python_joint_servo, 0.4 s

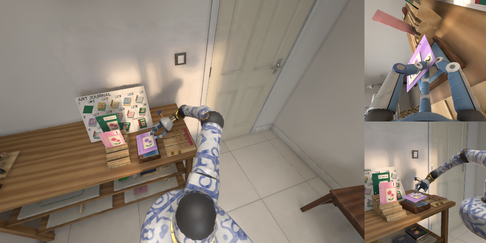R joints -120 -79 -135 64 15 74 64, 578 -141 909, 22 88 -43, -15 -40 -90, 8, tips 0 -5 143, 14 7 147, -13 8 148. Torso joints 573. Base. Camera 3 98 1601, 55 -46 -70, -65 -76 0
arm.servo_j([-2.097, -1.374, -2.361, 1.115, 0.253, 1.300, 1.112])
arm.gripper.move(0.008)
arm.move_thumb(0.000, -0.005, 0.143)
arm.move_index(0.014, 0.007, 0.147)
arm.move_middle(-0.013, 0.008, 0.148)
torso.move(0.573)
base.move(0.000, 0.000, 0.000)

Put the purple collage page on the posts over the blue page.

arm.servo_j([-2.099, -1.392, -2.364, 1.107, 0.245, 1.292, 1.100])
arm.gripper.move(0.000)
arm.move_thumb(0.000, 0.003, 0.139)
arm.move_index(0.011, 0.000, 0.145)
arm.move_middle(-0.011, 0.000, 0.146)
